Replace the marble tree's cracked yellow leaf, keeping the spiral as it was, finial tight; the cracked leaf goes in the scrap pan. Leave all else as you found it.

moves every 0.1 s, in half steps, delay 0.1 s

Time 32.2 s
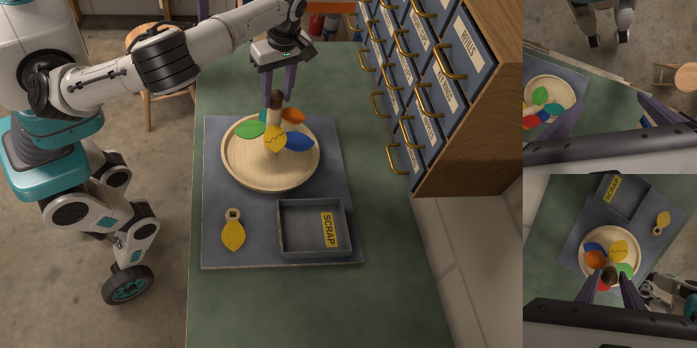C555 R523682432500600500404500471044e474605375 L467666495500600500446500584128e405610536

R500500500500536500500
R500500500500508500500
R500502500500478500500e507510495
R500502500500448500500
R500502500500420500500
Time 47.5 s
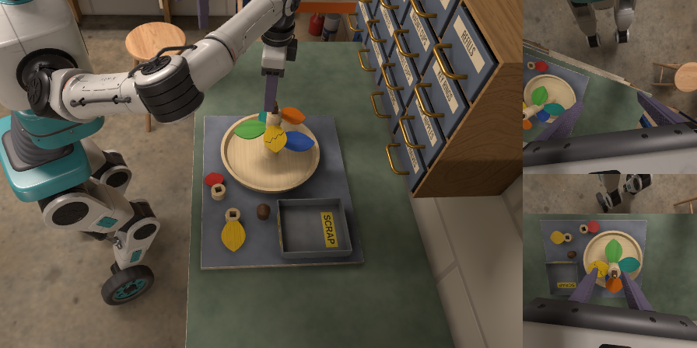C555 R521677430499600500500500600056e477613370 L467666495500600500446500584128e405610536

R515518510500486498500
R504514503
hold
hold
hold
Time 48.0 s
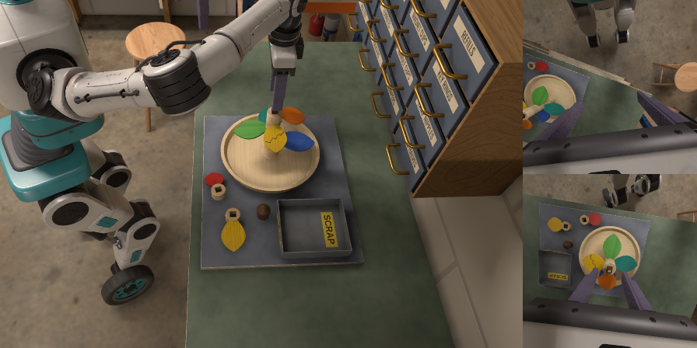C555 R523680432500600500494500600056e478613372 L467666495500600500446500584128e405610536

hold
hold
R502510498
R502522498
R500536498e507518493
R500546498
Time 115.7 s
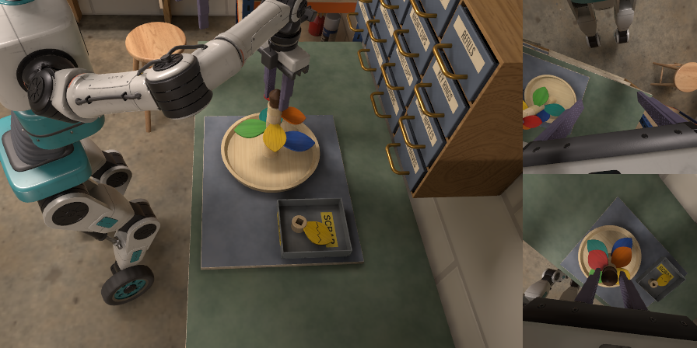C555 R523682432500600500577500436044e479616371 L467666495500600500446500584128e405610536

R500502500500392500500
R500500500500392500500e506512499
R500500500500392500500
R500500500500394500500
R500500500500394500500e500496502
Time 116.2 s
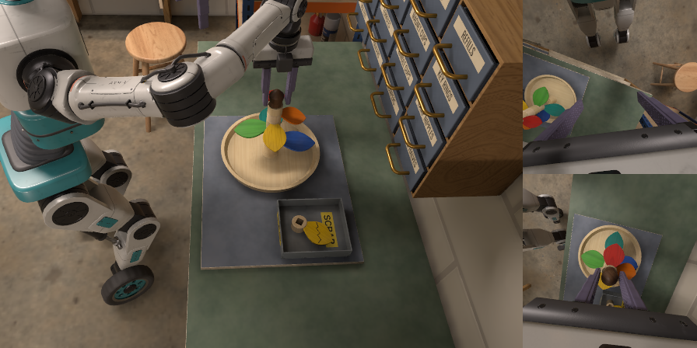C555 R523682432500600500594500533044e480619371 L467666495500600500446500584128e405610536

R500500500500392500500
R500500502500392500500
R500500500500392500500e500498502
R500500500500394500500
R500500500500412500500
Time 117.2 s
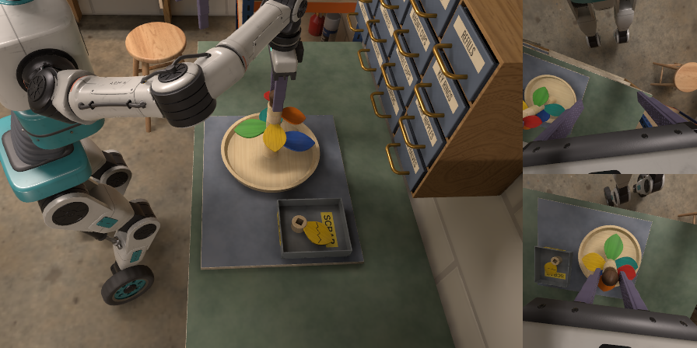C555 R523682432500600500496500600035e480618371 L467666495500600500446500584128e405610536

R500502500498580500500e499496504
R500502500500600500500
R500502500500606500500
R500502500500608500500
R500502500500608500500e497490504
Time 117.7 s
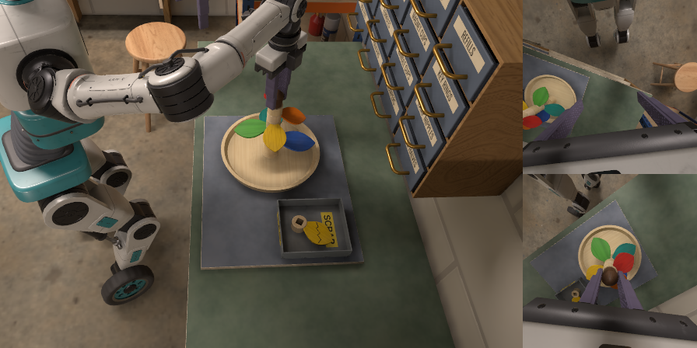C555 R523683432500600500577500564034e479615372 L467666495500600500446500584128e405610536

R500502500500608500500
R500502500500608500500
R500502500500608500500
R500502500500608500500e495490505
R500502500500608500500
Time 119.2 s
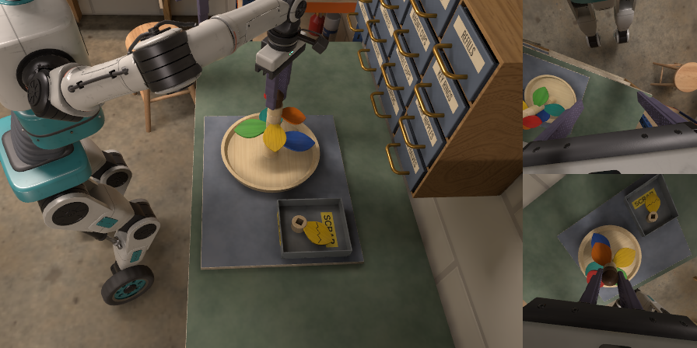C555 R523683432500600500425500434034e474606376 L467666495500600500446500584128e405610536

R500502500500608500500
R500502500500604500500e495490505
R500502500500588500500
R500502500500566500510
R500502500500536500500
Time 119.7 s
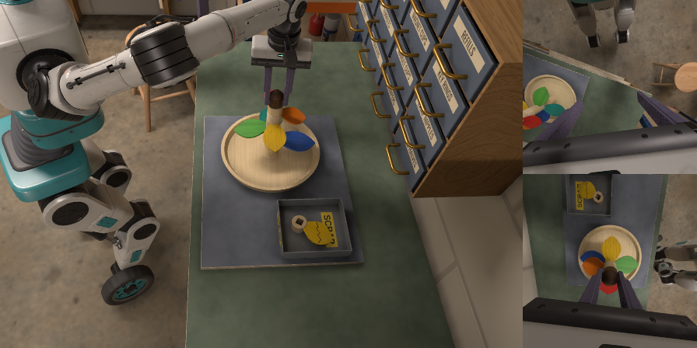C555 R523683432500600500401500515034e473603378 L467666495500600500446500584128e405610536

hold
hold
hold
hold
R500500500500476500500
R500500500500450500500
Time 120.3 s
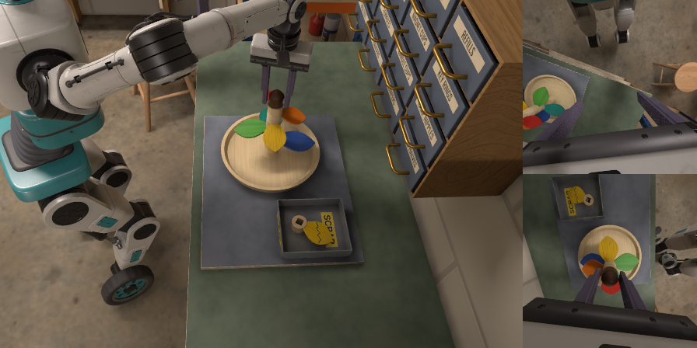C555 R523683432500600500401500512044e473603377 L467666495500600500446500584128e405610536

R500500500500426500500e510518489
R500500500500408500500
R500500498500400500500
R500500498500398500500
R500500500500396500500e510522489
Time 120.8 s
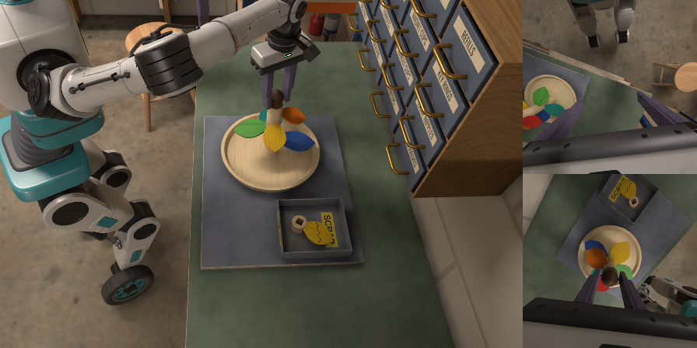C555 R523683432500600500426500433044e475608375 L467666495500600500446500584128e405610536

R500500500500396500500
R500500500500398500500
R500498502500398500500
R500500500500398500500e509518493
R500500500500398500500
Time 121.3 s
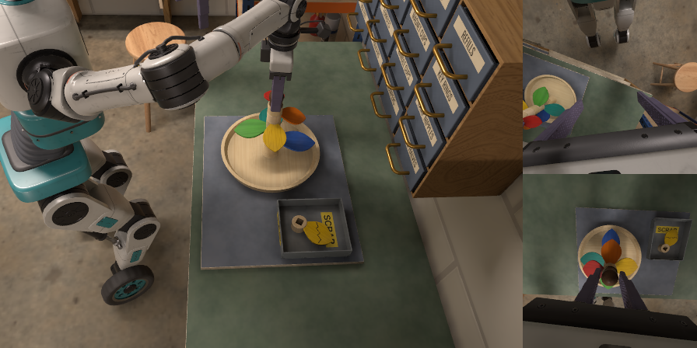C555 R523683432500600500515500401044e478613373 L467666495500600500446500584128e405610536

R500500500500398500500
R500500500500398500500
R500500500500396500500e507518495
R500500500500396502500
R500500500500398502500
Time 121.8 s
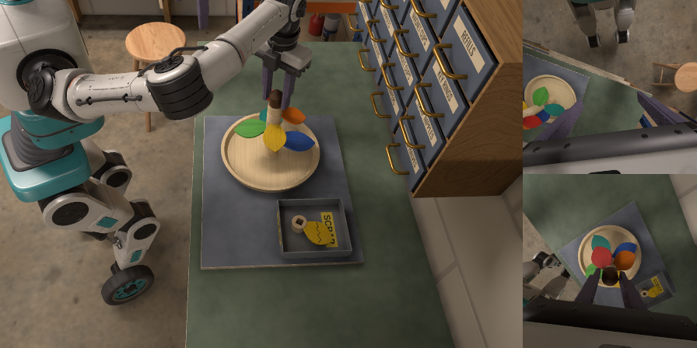C555 R523683432500600500591500458044e479616372 L467666495500600500446500584128e405610536

R500500500502398500500
R500500500502398500500e505514495
R500500500500398500500
R500500500500398500500e500496502
R500500500500396500500
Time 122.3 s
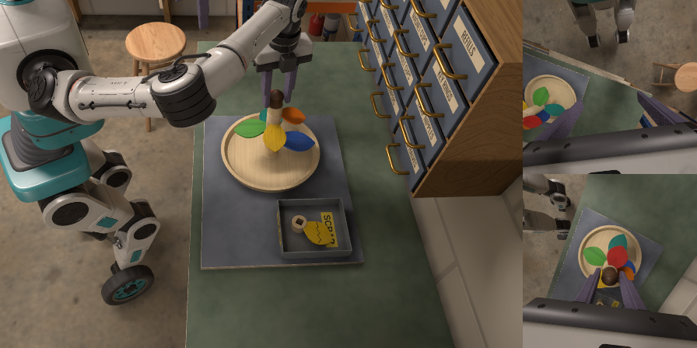C555 R523683432500600500585500552044e480618371 L467666495500600500446500584128e405610536

R500500500500396500500
R500500500500398500500
R500500500500398500500e500498502
R500500500500400500500
R500500500500418500500
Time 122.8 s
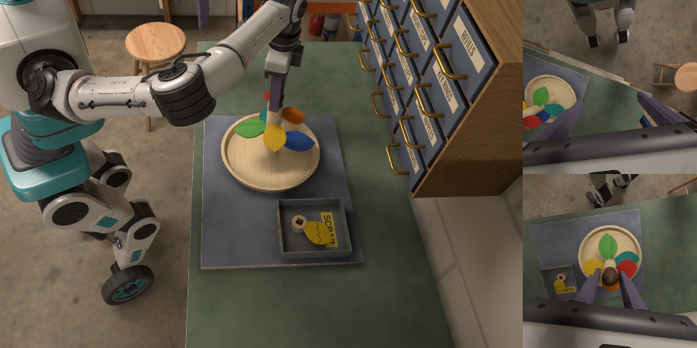C555 R523683432500600500504500600044e480618371 L467666495500600500446500584128e405610536

R500500500500440500480
R500500500500466500500
R500500500500492500500
R500502500500524500500
R500502500500552500500
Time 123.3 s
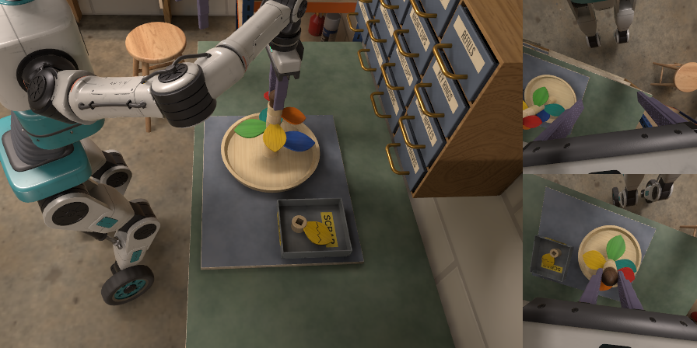C555 R523683432500600500483500599034e480618371 L467666495500600500446500584128e405610536

R500502500500578500500e500496502
R500504500500598500500
R500504500500606500500
R500506500500608500500e497490504
R500506500500610500500
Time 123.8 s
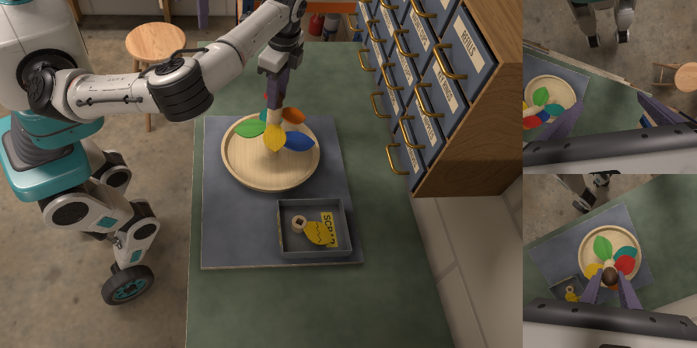C555 R523683432500600500567500575034e479616371 L467666495500600500446500584128e405610536

R500508500500608500500
R500508500500608500500e496492503
R500508500500608500500e497492504
R500510500500608500500e495488505
R500510500500608500500e495486507
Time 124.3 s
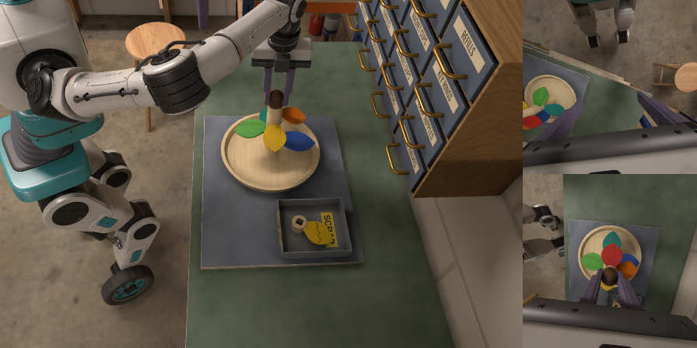C555 R523683432500600500598500480034e477612373 L467666495500600500446500584128e405610536

R500512500500608502500e495488507
R500512500500608500500e495486507
R500514500500608500500e493486507
R500514500500608502500e493486509
R500514500500610502500e493484509
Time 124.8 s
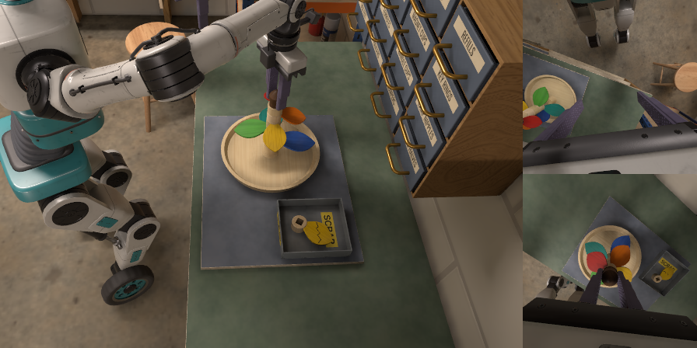C555 R523683432501600500533500406034e475608375 L467666495500600500446500584128e405610536

R500514500500610502500e497492504
R500514500500608502500e500500500
R500514500500606500500e502506498
R500514500500602500500e502506498
R500514500502594502500
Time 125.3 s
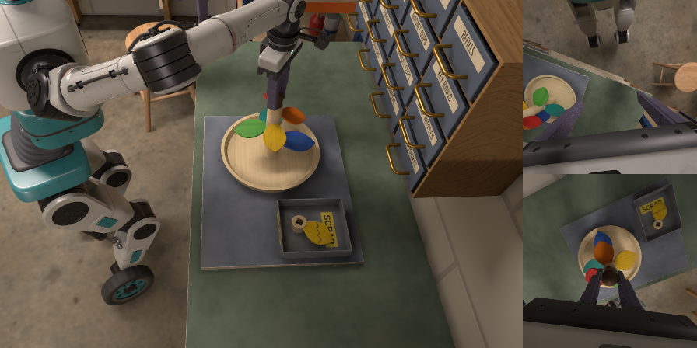C555 R523683432501600499437500422034e475606376 L467666495500600500446500584128e405610536

R500514500502578502500e503506496
R500514500500566500500e505510495
R500516500500560500500
R500516500500560502500
R500516498500562502500e506508499
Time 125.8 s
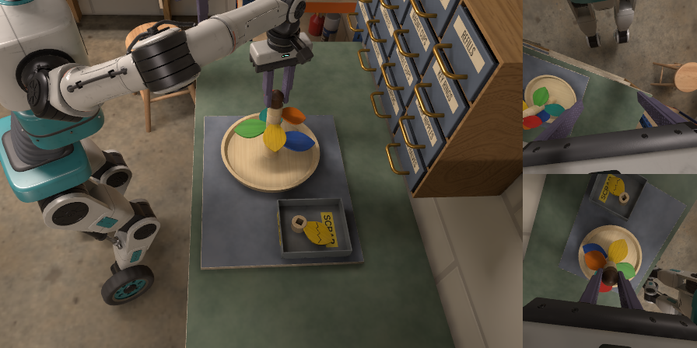C555 R523683433501600500403501475034e474605376 L467666495500600500446500584128e405610536

R500516498500562502500e507510495
R500514498500558502500e502502500
R500514498500548502500
R500512498500528500500
hold
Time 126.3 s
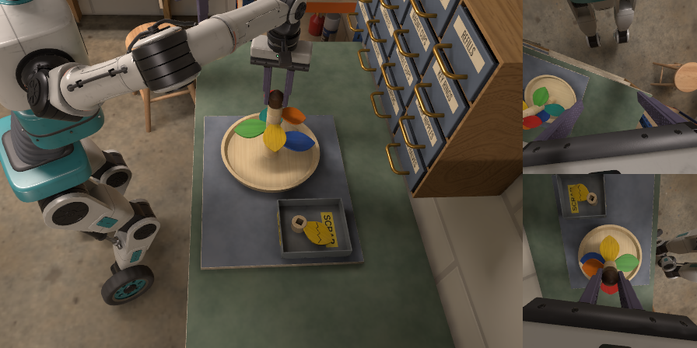C555 R523683433501600500402501517034e474605376 L467666495500600500446500584128e405610536

R500512498500506502500
hold
hold
R500506498498502502536
R500502498
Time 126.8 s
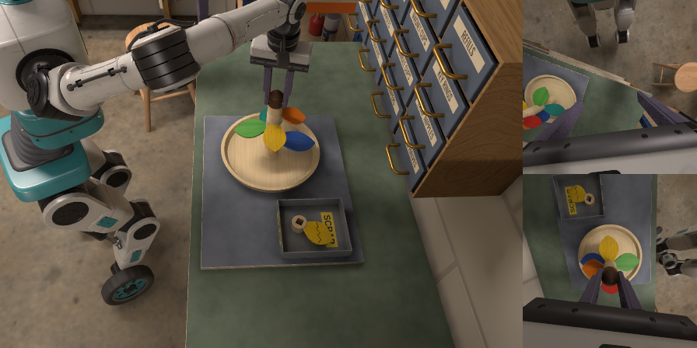C555 R523683433500600500402500519034e474605376 L467666495500600500446500584128e405610536

hold
R500500498
hold
hold
hold
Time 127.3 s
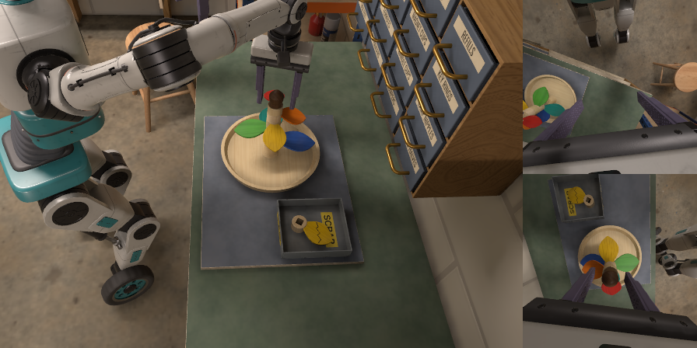C555 R523683432500600500402500520070e474605377 L467666495500600500446500584128e405610536

hold
R500488500
R500472500
R500454500
R496446499500498500530
R480452501500492500500
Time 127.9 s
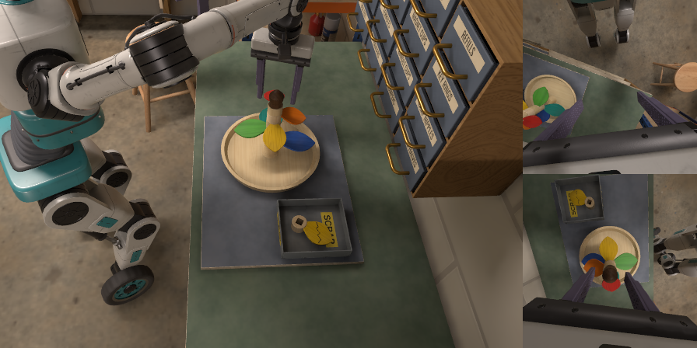C555 R523676432500600500402500519070e472602377 L467666495500600500446500584128e405610536

R461466503500482500500
R443476505500474500500
R429482505500468500500e480496465
R425488504500466500500
R425492504500464502500
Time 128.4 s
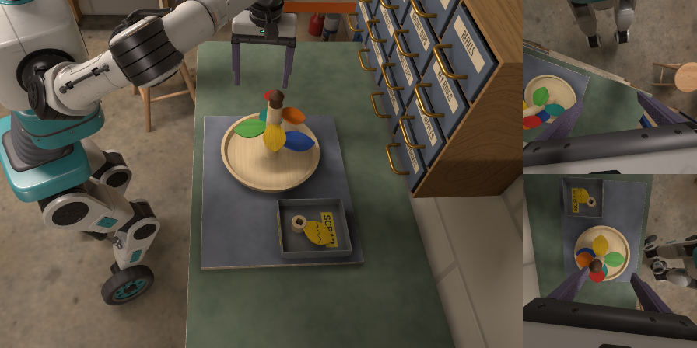C555 R509668433501600500400501497100e467600370 L467666495500600500446500584128e405610536

R427496504500466502500
R433496505500470502500
R449498503500476502500
R467500502500484502500
R486500500
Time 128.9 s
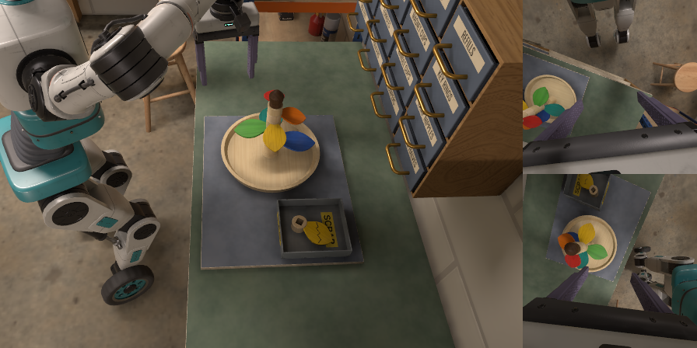C555 R492667434500600500405500470100e463599365 L467666495500600500446500584128e405610536

hold
hold
hold
hold
hold
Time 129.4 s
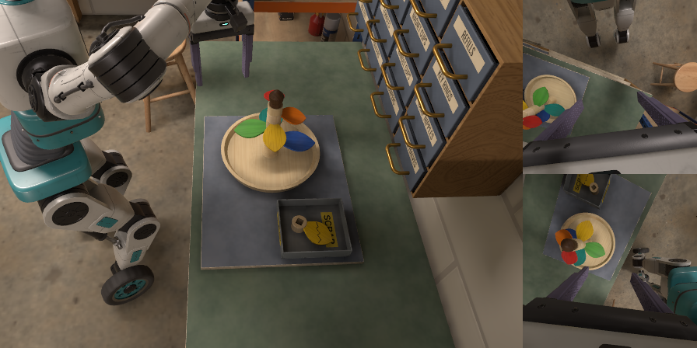C555 R491667434500600500405500468100e463599365 L467666495500600500446500584128e405610536

hold
hold
hold
hold
hold
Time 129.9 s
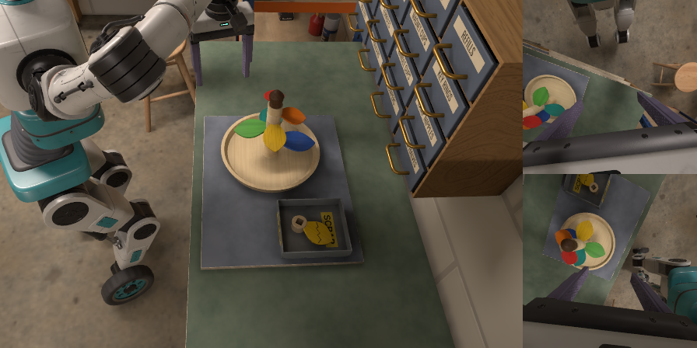C555 R491667434500600500405500468100e463599365 L467666495500600500446500584128e405610536

hold
hold
hold
hold
hold
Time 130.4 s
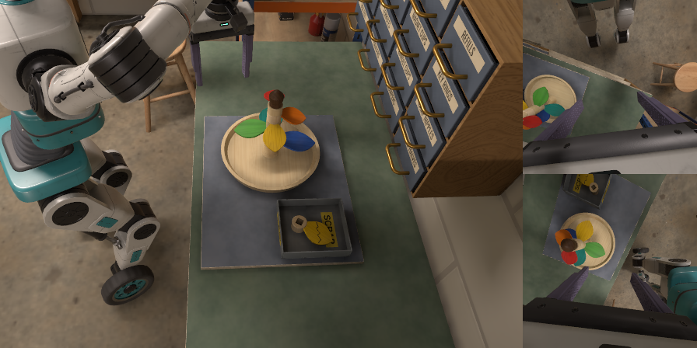C555 R491667434500600500405500468100e463599365 L467666495500600500446500584128e405610536

done
